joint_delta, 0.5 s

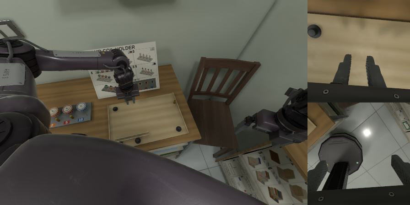R joints -35 129 36 131 -65 19 159, 372 -242 293, 0 0 -100, 0 -100 0, 110. L joints 78 60 -103 100 -68 -10 -16, 435 298 98, 0 0 -100, 57 -82 0, 25. Torso joints 849. Base. Head 22 58. Camera 119 27 725, 49 20 -85, 38 -93 0

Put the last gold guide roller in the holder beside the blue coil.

R501499500501500500500500 L496283533349462516573500 B500500500
